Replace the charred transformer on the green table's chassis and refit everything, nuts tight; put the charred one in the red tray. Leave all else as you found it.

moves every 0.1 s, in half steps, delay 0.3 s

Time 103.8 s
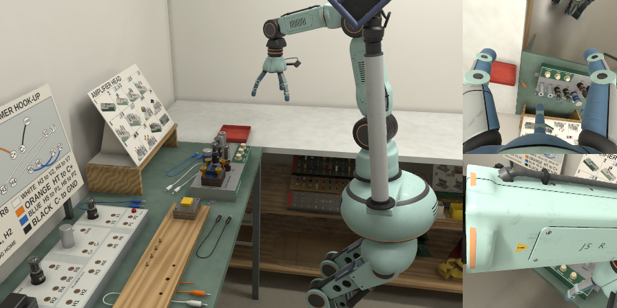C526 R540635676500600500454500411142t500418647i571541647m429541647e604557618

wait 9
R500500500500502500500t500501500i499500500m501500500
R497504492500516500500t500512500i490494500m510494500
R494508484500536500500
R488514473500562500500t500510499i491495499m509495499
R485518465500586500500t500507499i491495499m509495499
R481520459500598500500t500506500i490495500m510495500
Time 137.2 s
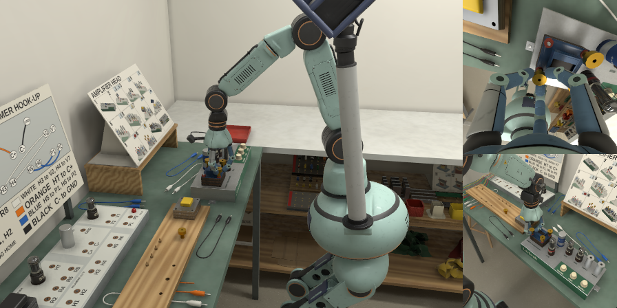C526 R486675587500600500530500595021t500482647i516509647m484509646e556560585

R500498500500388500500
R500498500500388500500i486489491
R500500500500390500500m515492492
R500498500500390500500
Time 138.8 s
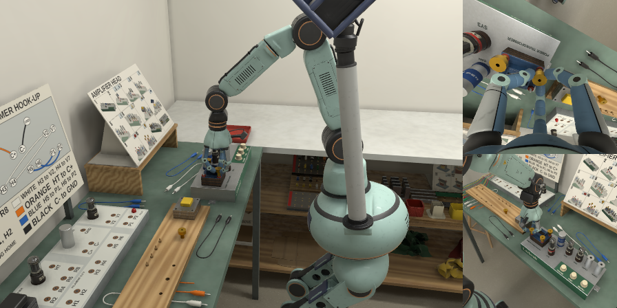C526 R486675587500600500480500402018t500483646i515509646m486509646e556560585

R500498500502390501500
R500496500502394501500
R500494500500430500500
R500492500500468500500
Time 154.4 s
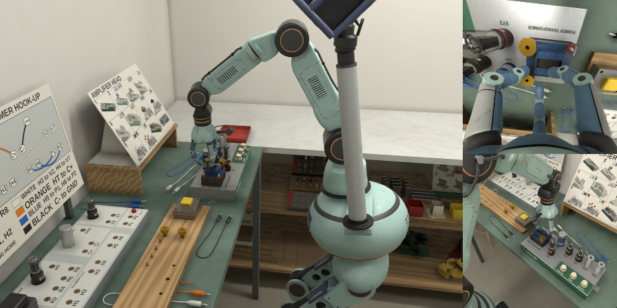C526 R475675600507600505442508419037t500468648i520512646m478511646e545566588

R556498512t500502499m499500500
R562500480t500499501
R527500455i499490499
R486500443i499497500
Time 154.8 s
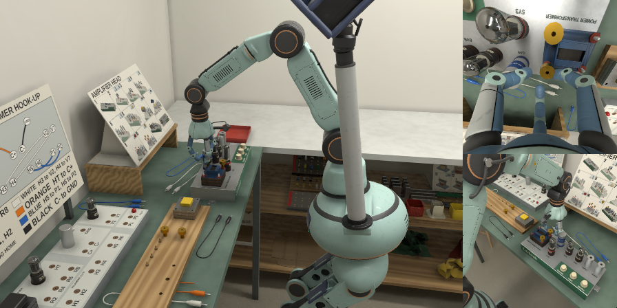C526 R475675610506600504442507419035t500478646i520523647m479512646e543567591

R455502462i499500500m511500499
R445500500498500499500m509500498
R477500527494500508500t500503499m503500500
R510504535491498516500t500512496
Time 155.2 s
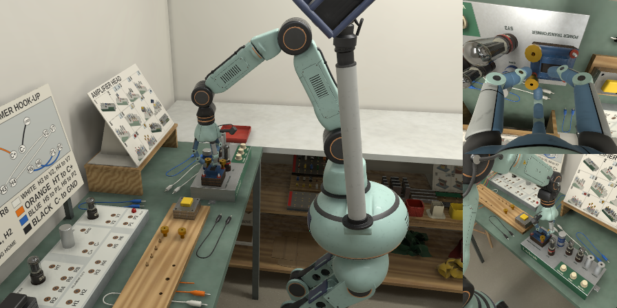C526 R476675601507600505442508419035t500473648i521511647m477512647e545565588

R521504521t500512496m499501500
R513500506498500505500t500505498
R502500501499500502500t500500501
Rt500498501
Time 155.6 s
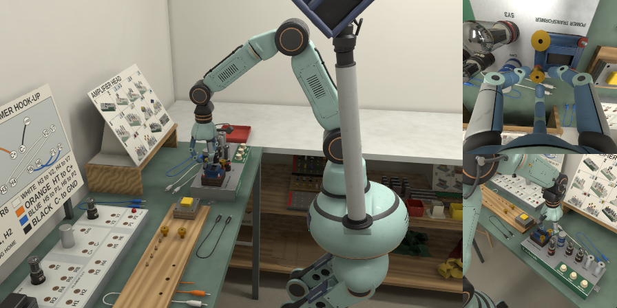C526 R475675606501600501442501418031t500476647i520512647m480512647e546565590

Rt500498501
hold
Rt500499500
hold
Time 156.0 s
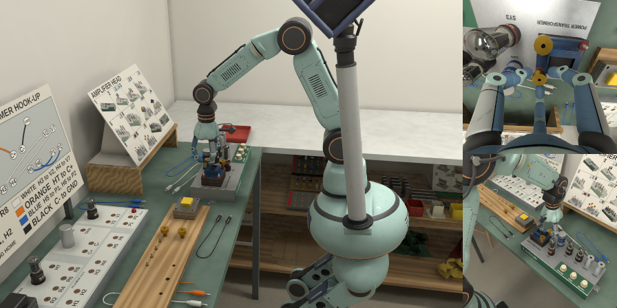C526 R476675606500600500442500418031t500477647i520512647m479512646e548564590

hold
R481498494505500494500
R465498491508500486500
R485500518505500489500
R521500542502500496500
R550500520
R554500483i499491499
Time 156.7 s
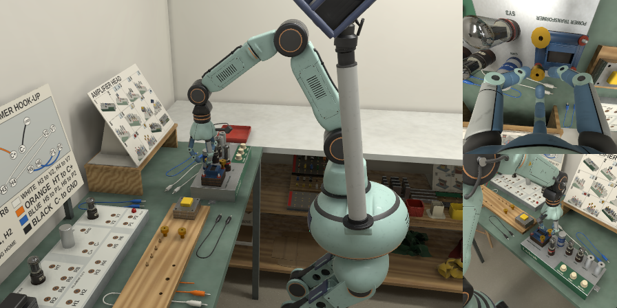C526 R473675605505600503442506418034t500473647i520512647m479512646e543567590

R523500453i498491498
R487502441i499498499
R457502463m511499498
R443500501m510500498
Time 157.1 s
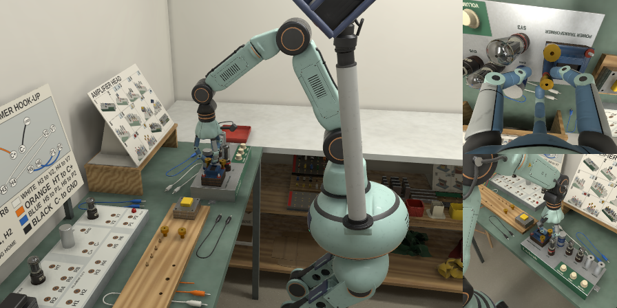C526 R480675608506600504442507419036t500476647i521514647m475512647e548564590

R458500540m503500500
R483502558t500512497
R527502543t500509498i500500501
R557498515t500502499m499500500
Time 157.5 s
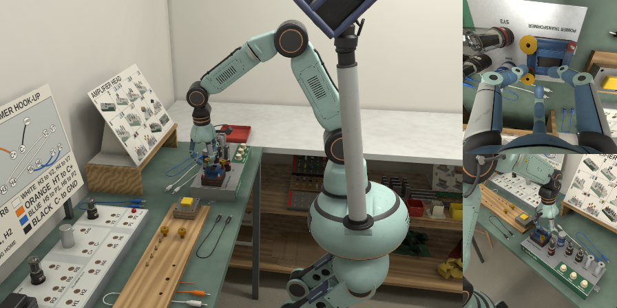C526 R474674602507600505442508419038t500466649i520512646m479511646e543567589

R557500480t500499500
R528500451i498490498
R484502447i499497499
R454502460i500500499m511501498
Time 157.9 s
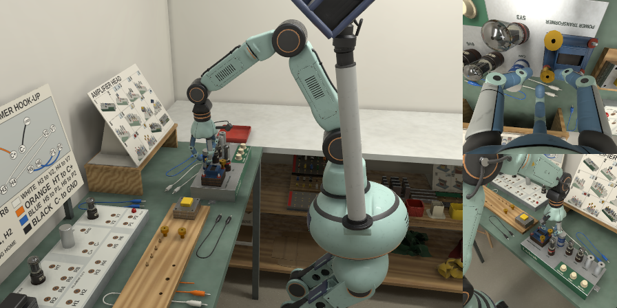C526 R477675609506600504442507419034t500478646i522520648m480512647e545565591

R448500503i500501500m510501498
R455500541m503500499
R484502554t500511497m501501500
R528502545t500508498
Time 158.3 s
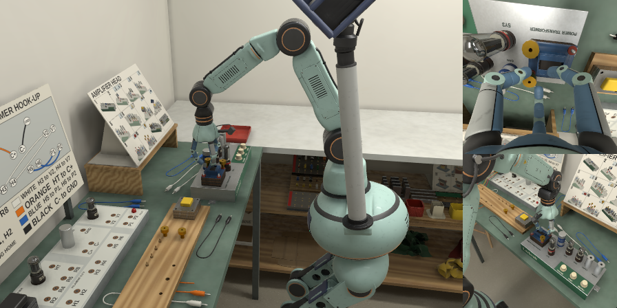C526 R476675601507600505442508419036t500472647i521511646m477512647e545565588

R556498512t500502500
R560500479t500499500i499493499
R527500455t500499501i497491499
R488502444i499496499
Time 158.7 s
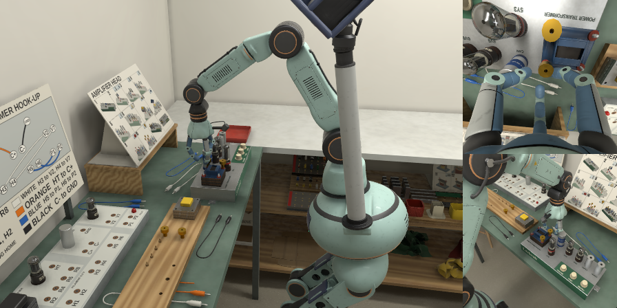C526 R473675610506600504442507419035t500477646i520521647m480512646e543567591

R457502463i501498500m512503498
R443500501m510500498
R458500540t500502499m502500500
R482502560t500511496
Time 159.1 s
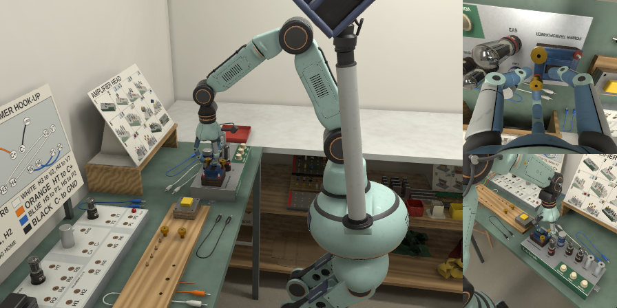C526 R479675602506600504442507419036t500476647i520512646m472512648e547564589

R527502543t500509496
R559498516t500502499
R556500479t500499501i498493499
R526500452i498491499
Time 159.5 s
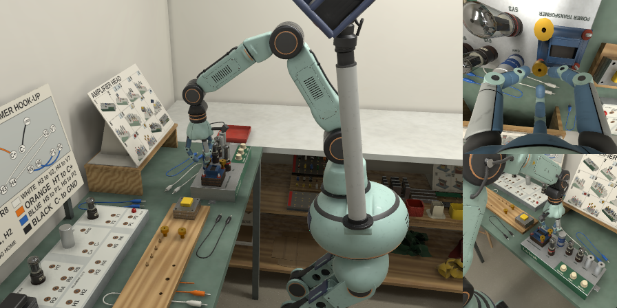C526 R471675608507600504442507419033t500475647i521513647m480512647e542568591

R484502447i499497500
R455502458i500499500m512503498
R449500501m510500498
R455498541m503499499
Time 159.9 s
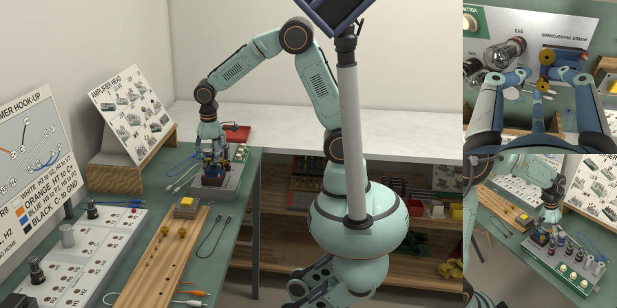C526 R480674606506600504442507419038t500476646i520513646m468509648e549564589

R483502556t500511497m500499500
R527502547t500509497m499500500
R556498512t500502499
R560500479t500499500i499493499
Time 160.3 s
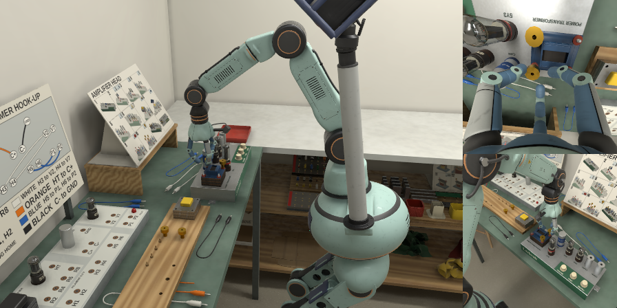C526 R472674605507600504442507419035t500470648i520512647m481512646e542567590

R525500454t500498501i499489499
R487502441i500496500
R457502463i500498500m512503498
R445500500m510500498
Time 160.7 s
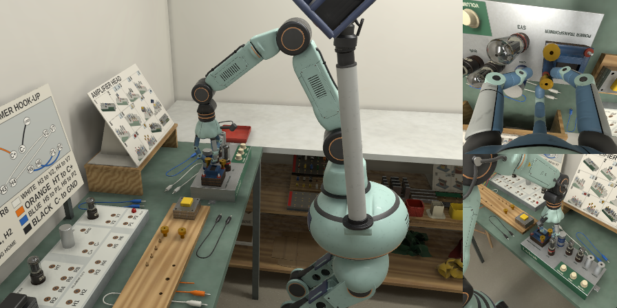C526 R480674608506600504442507419035t500477646i521515647m475512647e548564590

R477502527494500508500m502500500
R511504534491498516500t500511497
R521502521t500511497
R513498506498500504500t500504499
